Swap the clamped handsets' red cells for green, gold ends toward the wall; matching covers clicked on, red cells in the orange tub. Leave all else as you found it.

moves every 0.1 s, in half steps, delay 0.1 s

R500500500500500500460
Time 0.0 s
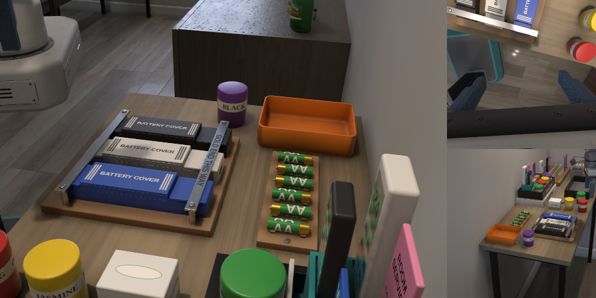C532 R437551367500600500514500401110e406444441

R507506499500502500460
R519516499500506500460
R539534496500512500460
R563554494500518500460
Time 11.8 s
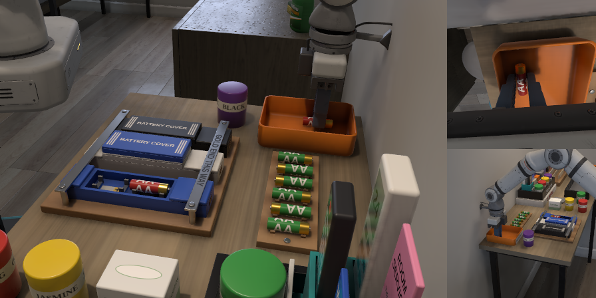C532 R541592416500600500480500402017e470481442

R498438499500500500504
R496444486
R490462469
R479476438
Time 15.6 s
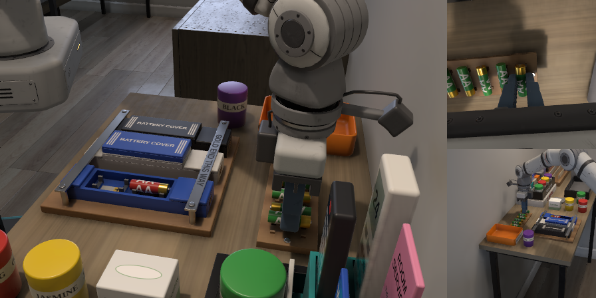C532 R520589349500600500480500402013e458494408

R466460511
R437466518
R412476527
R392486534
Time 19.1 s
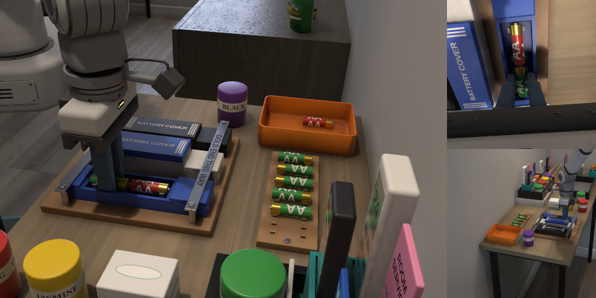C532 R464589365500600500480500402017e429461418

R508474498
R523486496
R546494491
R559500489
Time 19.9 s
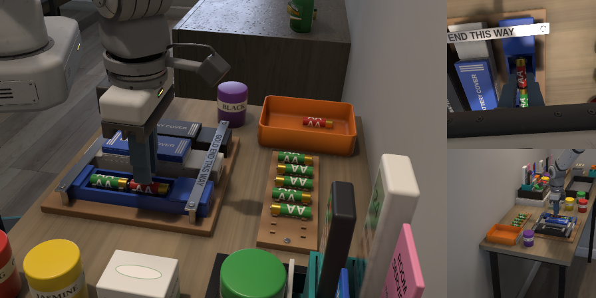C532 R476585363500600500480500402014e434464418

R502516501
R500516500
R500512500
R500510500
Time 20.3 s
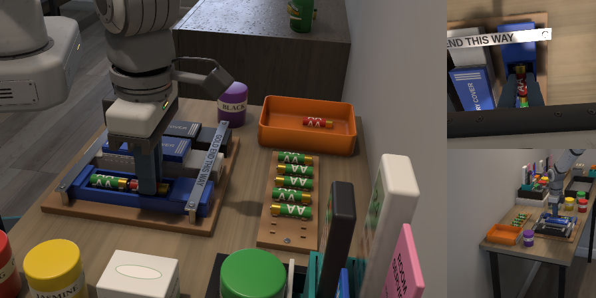C532 R477588363500600500480500402014e435466416

hold
hold
R498500499500500500493
R498500499500500500493
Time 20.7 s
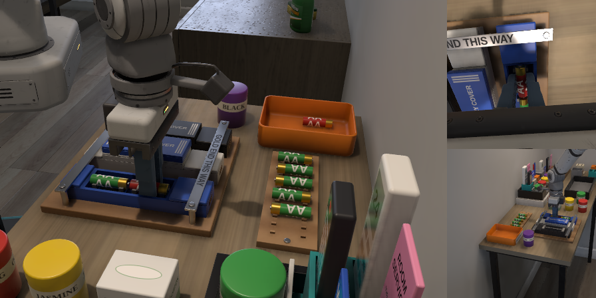C532 R477590363500600500480500402014e436466416

R500500500500500500493
R500500500500500500493
R500500500500500500493
R500500500500500500494
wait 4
R500494500
R500486500
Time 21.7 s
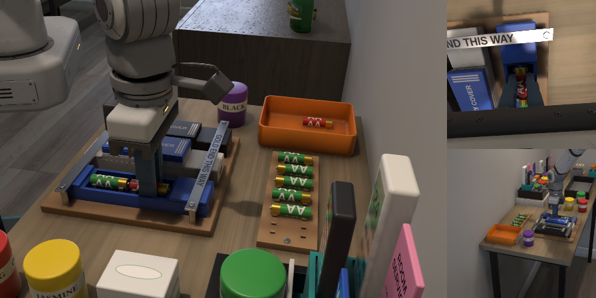C532 R477590363500600500480500402013e436466416

R500470500
R501464503
R511460509
R529458518
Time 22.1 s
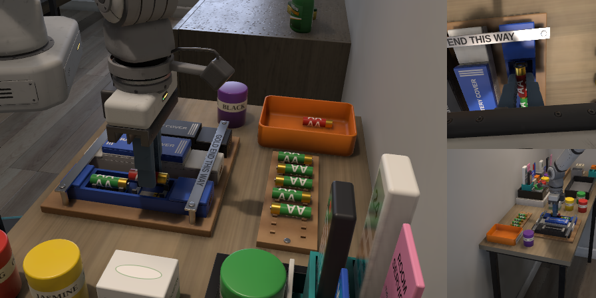C532 R477585363500600500480500402013e434464418

R556464535
R580476549
R597488560
R606496565
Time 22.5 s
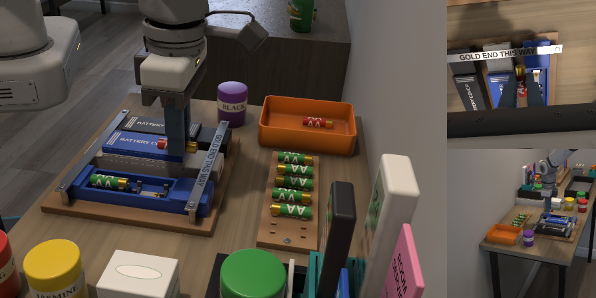C532 R489577370500600500480499402013e437462424

R607498566
R607500566
R607500566
R607502566
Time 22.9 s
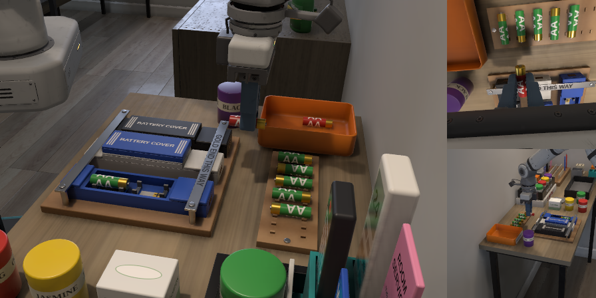C532 R512577384499600500480500402013e449466430

R600508562
R590516556
R565526540
R539532524
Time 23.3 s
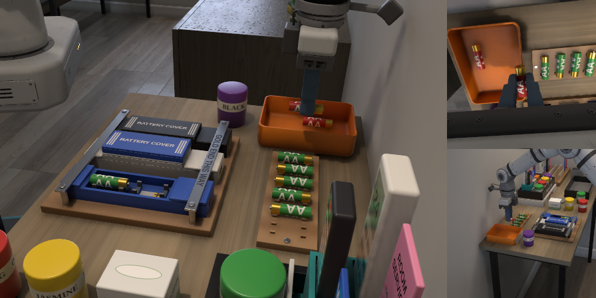C532 R534578398500600500480500402013e461474435

R518522510
hold
hold
hold
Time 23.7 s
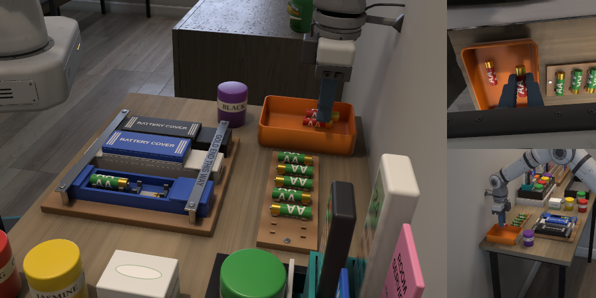C532 R539583401500600500480500402013e466478436

hold
hold
R500518500
R500536500
R500544500
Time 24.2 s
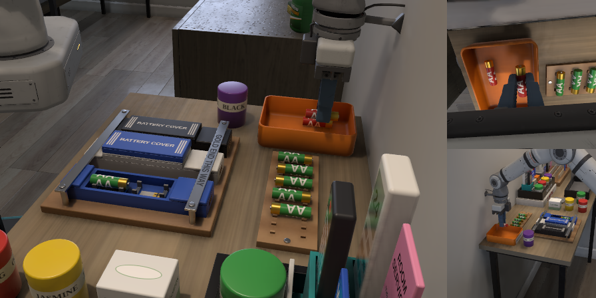C532 R539584401500600500480500402013e466479436

R500540500
R500530500
R500520500500500500510
R500510500500500500504
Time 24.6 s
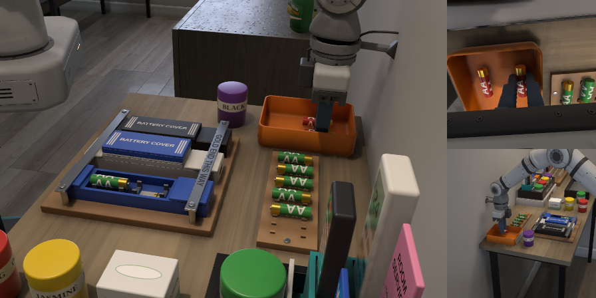C532 R539593401500600500480500402013e468483434

hold
hold
hold
hold
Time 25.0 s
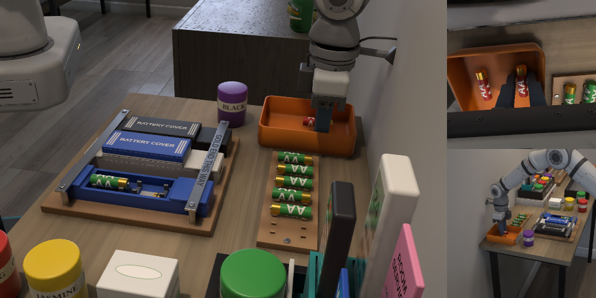C532 R539594401500600500480500402017e469484434

hold
R500484500
R500468500
R498448499
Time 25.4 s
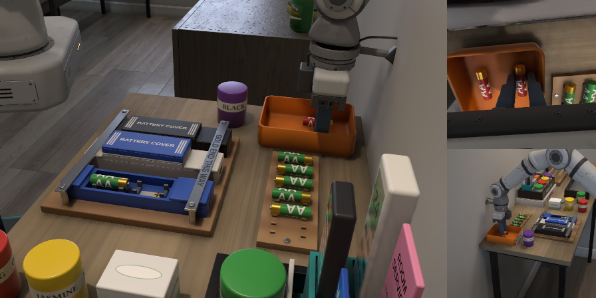C532 R539593401500600500480500402017e469483434

R498438499500502500504
R497446494500514500500
R493464484501532498500
R487478470500564496500
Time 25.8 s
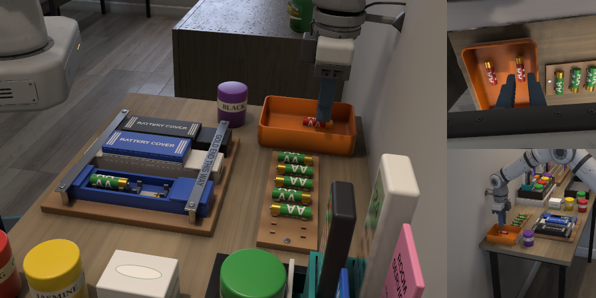C532 R539582401500600500476500403021e465478436

R480484457501592494500
R478490449501604494500
R476496444502608492500
R476500444505610491500
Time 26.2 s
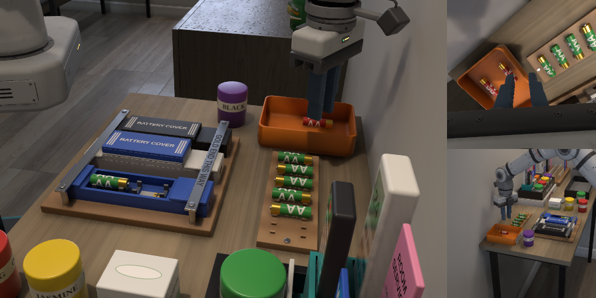C532 R535578392504600499424503435021e461475432

R475500445507610492500
R476500444507610492500
R476500444509610491500
R475498443510610490500
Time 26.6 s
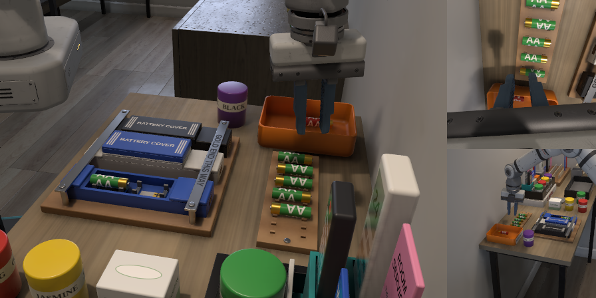C532 R530578380509600498401510512021e457475427

R475500443512610491500
R476500444514610492500
R478502444515608490500
R479510447515606490500
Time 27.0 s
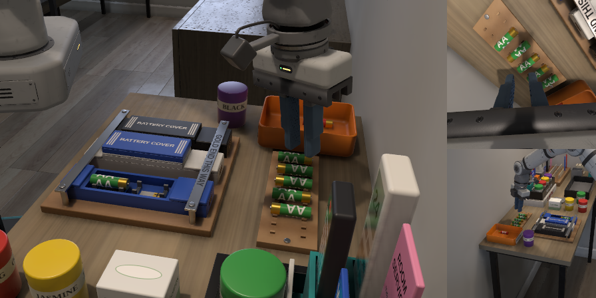C532 R525578367515599498443511582021e453475421

R479520452515600490500
R485532464512576491500
R490538481507546495500
R495526493504522497500
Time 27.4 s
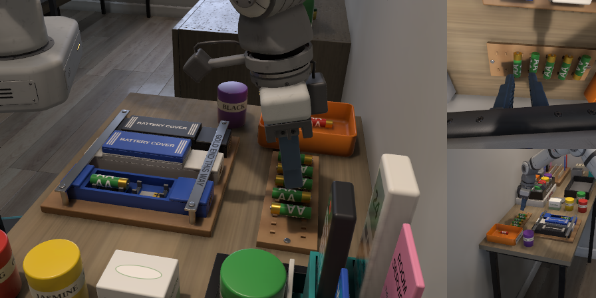C532 R521582357520598496511502599021e451477415

R499508497
R500498500500500500500
hold
R500502500
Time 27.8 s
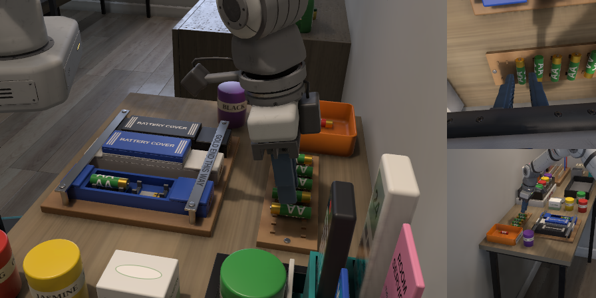C532 R520585356521598496520500598021e451479414

R500512500
R503524499
R504530500
R505528498
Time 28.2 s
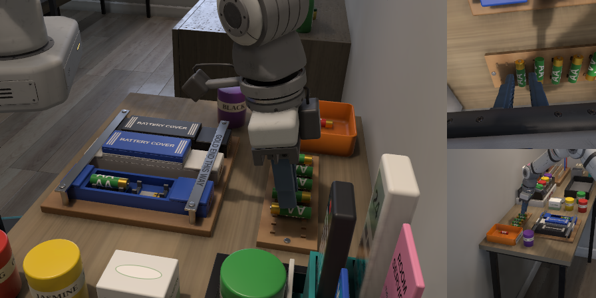C532 R520588356521598496520500598021e452480413

R503518499
R503512499
hold
hold
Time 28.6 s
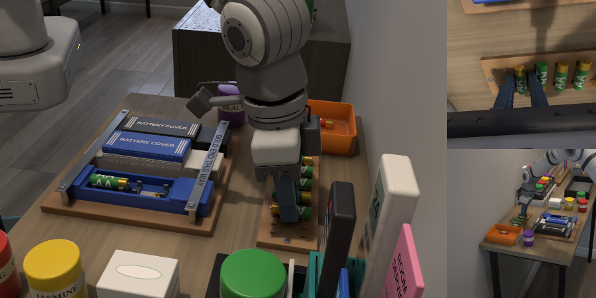C532 R521593356521598496520500598021e453483412

R498498499500500500479
hold
hold
hold
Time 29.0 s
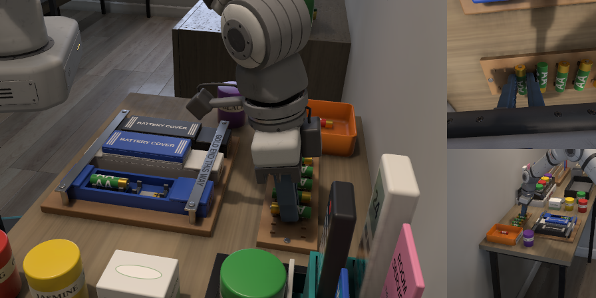C532 R521593356521598496520500598013e453483412

hold
hold
R499492502
R496482503
R495470502
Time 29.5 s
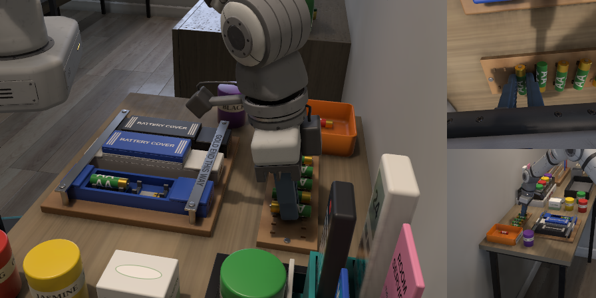C532 R521592356521598496520500598013e453483412

R490462501499498502500
R487458502498486504500
R483458502494468506500
R473466503491438511500
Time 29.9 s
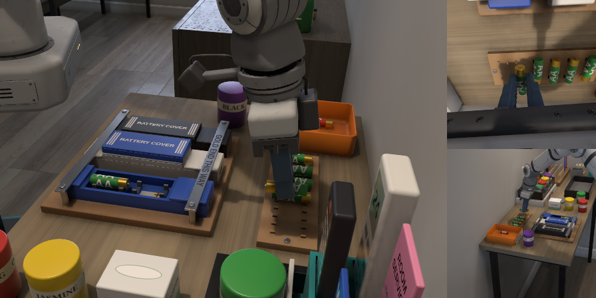C532 R519584357519598496512502599013e451478414

R459476507490410515500
R450486507490396515500
R445494508491390516500
R447500509493390517500
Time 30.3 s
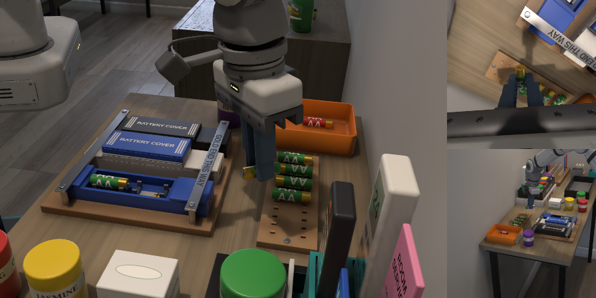C532 R510579358511599498447507585013e447474416

R447500509496390516500
R445500508500390516500
R445500508503390515500
R445500508507390513500
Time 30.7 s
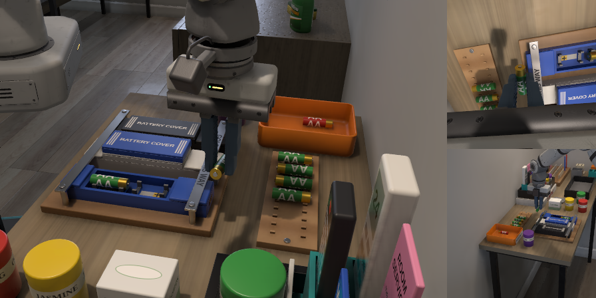C532 R498579360499600500402499518013e444471417

R445500508509390512500
R445500508511390513500
R448500508514390512500
R450506509518392512500
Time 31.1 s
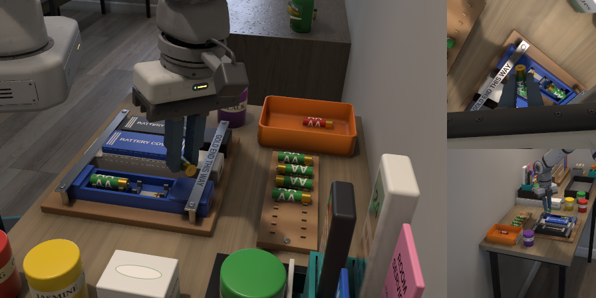C532 R486579362489599502421493439013e441468417

R455512507519400511500
R468522505514424508500
R480526503510454503500
R490518501505478503500
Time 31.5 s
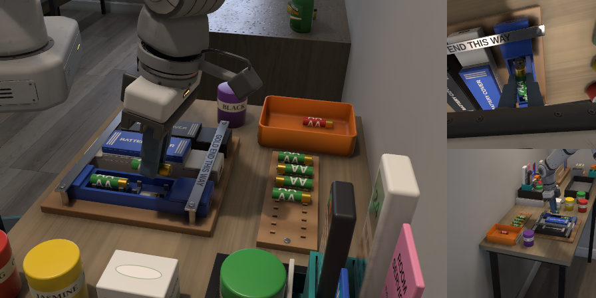C532 R478583363480598504474498403013e440468417

hold
hold
hold
R501508498
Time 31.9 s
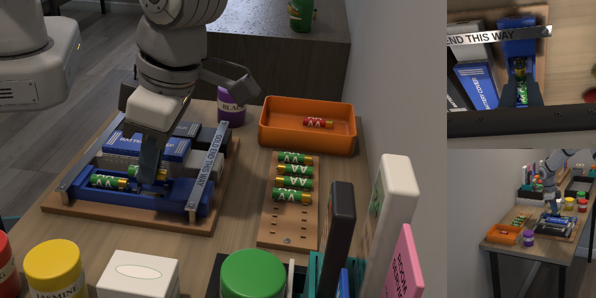C532 R477584363479598504480500402013e441469416

R501516498
R501520498
R500518500
R499518502
